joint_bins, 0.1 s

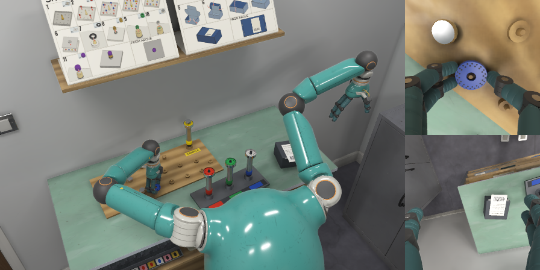R joints 134 23 78 88 61 115 -5, 341 -490 405, 0 0 -100, 0 100 0, 126, tips 0 -75 146, 12 74 147, -12 74 147. L joints 83 69 -72 96 -92 80 12, 507 281 29, 0 0 -100, 83 -55 0, 36, tips 0 27 146, 12 -26 147, -12 -27 147. Torso joints 450. Base. Camera -671 374 1376, 72 -19 -67, -26 -96 -1

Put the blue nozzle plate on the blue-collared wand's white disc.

128 128 128 128 128 128 128 255 128 128 128 128 128 128 128 128 128 128 128 128 128 128 128 128 42 128 126 128 128 129 128 128 129 128 128 128 128 128
